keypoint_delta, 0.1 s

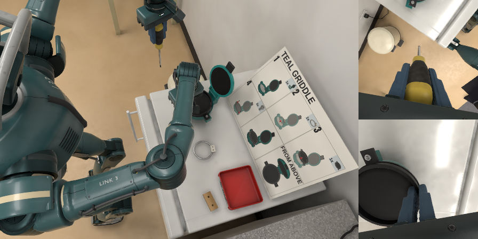R 53 817 446, 0 100 0, -86 0 -50, 5. L -43 631 603, 0 100 -1, -80 0 -60, 29. Base. Camera 1743, 4 90 43, 100 -4 0

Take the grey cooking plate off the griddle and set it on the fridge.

R473495469498501496508501501 L500499499522501518477501483 B500500500
